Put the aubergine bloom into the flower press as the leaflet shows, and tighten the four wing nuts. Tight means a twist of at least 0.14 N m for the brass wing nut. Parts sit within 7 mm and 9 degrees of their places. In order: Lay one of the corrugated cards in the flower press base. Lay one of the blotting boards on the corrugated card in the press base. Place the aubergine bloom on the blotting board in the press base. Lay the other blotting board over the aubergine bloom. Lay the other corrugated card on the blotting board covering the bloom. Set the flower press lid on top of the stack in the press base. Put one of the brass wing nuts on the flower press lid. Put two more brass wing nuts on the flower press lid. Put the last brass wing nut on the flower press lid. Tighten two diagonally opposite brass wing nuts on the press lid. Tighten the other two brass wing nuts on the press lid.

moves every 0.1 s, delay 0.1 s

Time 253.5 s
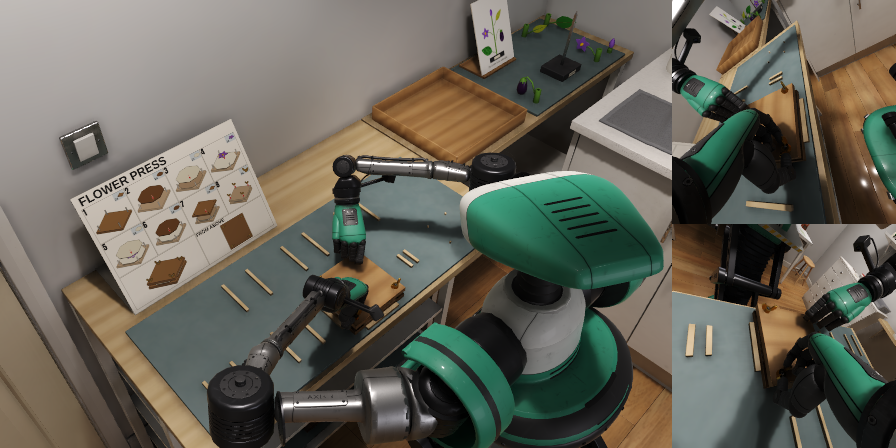C545 R512780501500600501506501400008t517531606i518564608m506544574r490540566l478539560e587725507 L509779456500600500455500411007t517470607i518437608m506457574r490460566l478461560e466706361

R499499500499511500500i500498499
R499499500500508501500t502500500
R499499500500506501500
R499499500500505500500t503501500 Li502507496
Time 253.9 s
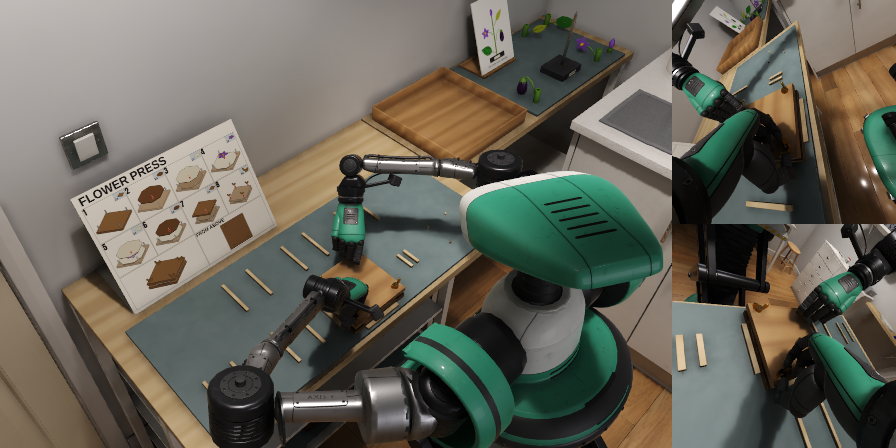C545 R513780501500600500493500400008t516531606i518564608m506544574r490540566l478539560e591725509 L509779456500600500455500411007t517470607i518437608m506457574r490460566l478461560e466706361

R499499500500504500500t504501500i500497498
R499499500500504500500
R499499500500504500500 Li501507495
R499499500500504500500t505501500
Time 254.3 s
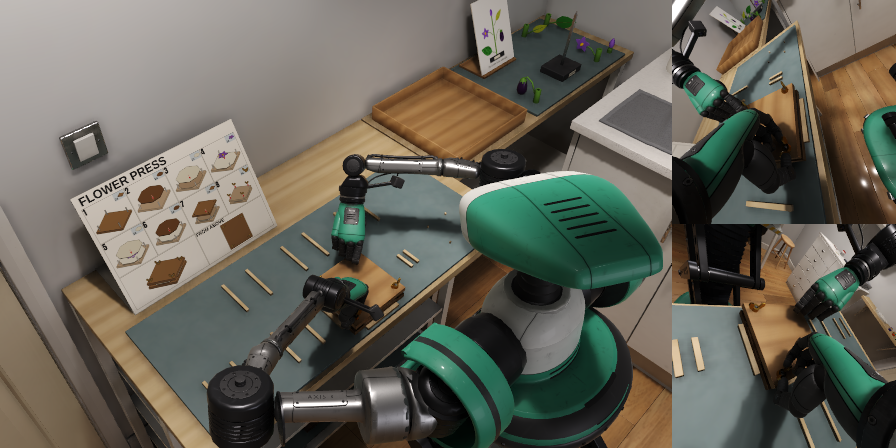C545 R513780501500600500487500401008t516531606i518563608m506544574r490540566l478539560e592725510 L509779456500600500455500411007t517470607i518437608m506457574r490460566l478461560e466706361

R499499500500504501500 L501499499t496496498
R499499500500504501500t505502500i500497498
R500500500500499500500t505502500 L500500500500500500500
hold
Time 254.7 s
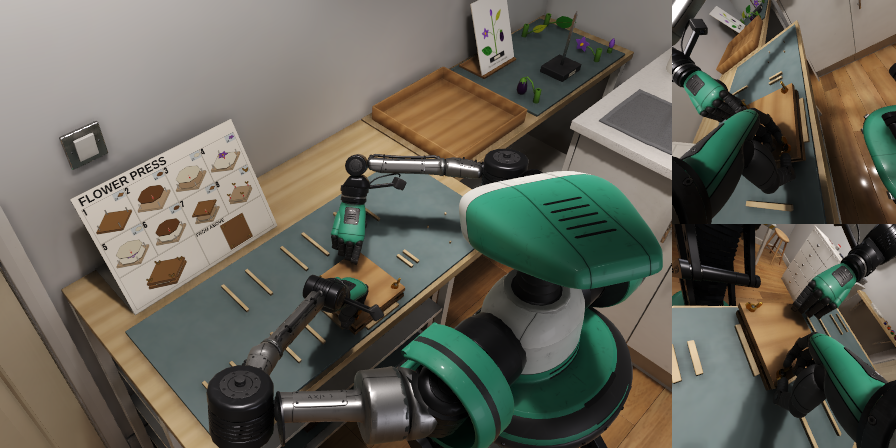C545 R512780501500600501483501401008t516530606i518563608m506544574r490540566l478539560e593725510 L509779456500600500455500411007t517469606i518437608m506457574r490460566l478461560e466706361

Lt497496498
Rt505502500
Ri500496498
R500499500500501500500t506503500 Li502508496
R500499500499503500500
